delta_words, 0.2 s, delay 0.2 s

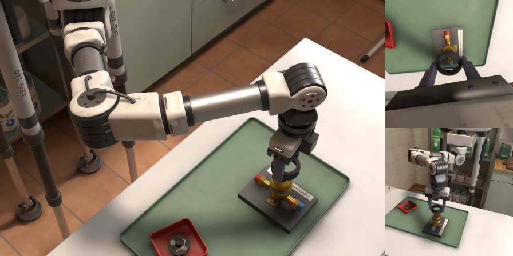R 198 873 645, 0 100 0, 58 0 82, 58. Camera 1010, 1 76 65, 100 -1 0

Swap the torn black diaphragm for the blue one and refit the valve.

R down 5 tipaway 0 close 10
